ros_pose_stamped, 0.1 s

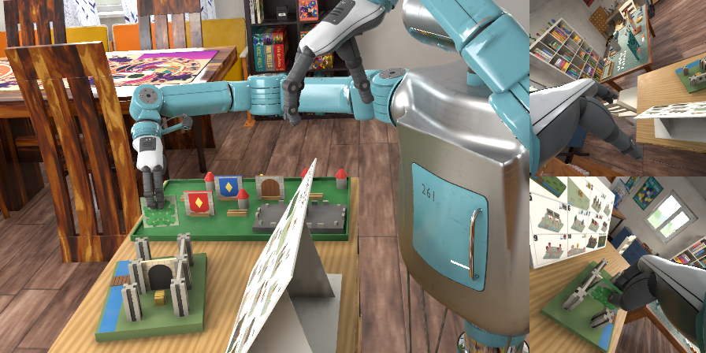R 564 -394 171, 7 17 -98, 39 90 18, 2, tips 15 38 124, 21 55 125, 4 56 125. L 434 99 475, 0 0 -100, -100 0 0, 96, tips 15 12 123, 21 -106 124, 4 -106 125. Base. Camera 859 812 734, -38 -84 -40, -89 44 -8
right_pose: {position: {x: 0.5637, y: -0.3936, z: 0.1705}, orientation: {x: 0.201, y: 0.975, z: 0.090, w: 0.017}}
right_gripper: {position: 0.0025}
right_thumb: {thumb_x: 0.0154, thumb_y: 0.0379, thumb_z: 0.1239}
right_index: {index_x: 0.0208, index_y: 0.0550, index_z: 0.1252}
right_middle: {middle_x: 0.0040, middle_y: 0.0558, middle_z: 0.1246}
left_pose: {position: {x: 0.4336, y: 0.0991, z: 0.4746}, orientation: {x: 0.707, y: -0.707, z: -0.001, w: 0.000}}
left_gripper: {position: 0.0960}
left_thumb: {thumb_x: 0.0152, thumb_y: 0.0120, thumb_z: 0.1231}
left_index: {index_x: 0.0212, index_y: -0.1057, index_z: 0.1242}
left_middle: {middle_x: 0.0041, middle_y: -0.1062, middle_z: 0.1253}
base: {forward: 0.0000, left: 0.0000, turn_left: 0.000}

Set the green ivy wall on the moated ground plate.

right_pose: {position: {x: 0.5672, y: -0.3899, z: 0.1575}, orientation: {x: 0.202, y: 0.975, z: 0.092, w: 0.020}}
right_gripper: {position: 0.0000}
right_thumb: {thumb_x: 0.0165, thumb_y: 0.0481, thumb_z: 0.1207}
right_index: {index_x: 0.0209, index_y: 0.0484, index_z: 0.1231}
right_middle: {middle_x: 0.0043, middle_y: 0.0525, middle_z: 0.1230}
left_pose: {position: {x: 0.4334, y: 0.0986, z: 0.4745}, orientation: {x: 0.707, y: -0.707, z: -0.001, w: 0.000}}
base: {forward: -0.0002, left: -0.0002, turn_left: 0.000}
